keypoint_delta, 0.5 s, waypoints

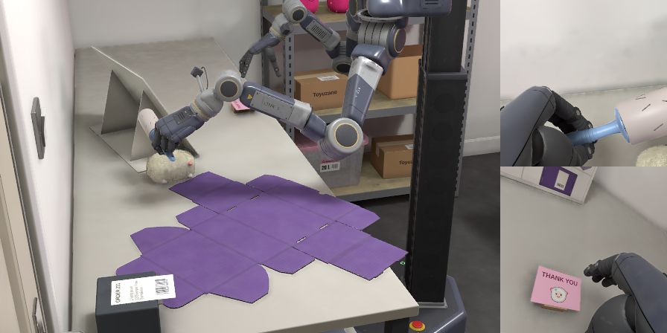R 15 666 2213, 0 100 0, -100 0 8, 96, tips 15 -12 123, 21 106 124, 4 106 125, -13 107 122, -28 104 102. L -236 661 1577, -34 89 30, 83 13 54, 0, tips 15 -42 122, 23 -50 124, 5 -46 120, -10 -43 56, -22 -42 51. Base. Camera 792, -1 41 91, 100 3 0

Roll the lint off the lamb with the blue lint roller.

R500500501500501500500500500 L564499514524504501520505508t506467482i493527484m500509494r500500500l501502501 B500500500
